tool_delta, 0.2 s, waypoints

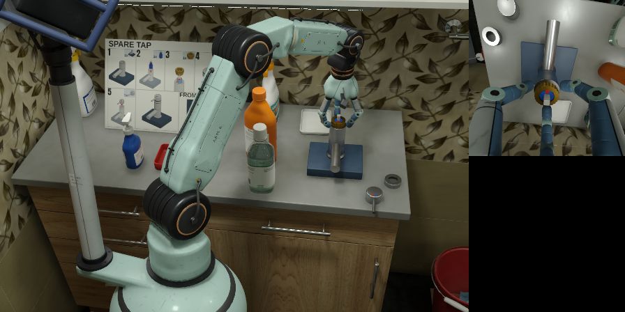R 244 908 1235, 0 100 1, -83 0 56, 49, tips 0 -33 147, 28 16 146, -28 16 147. Camera 1069, -4 64 77, 100 6 0

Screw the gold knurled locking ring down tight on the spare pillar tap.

R500500500500500449492t500506500i495497500m505497500
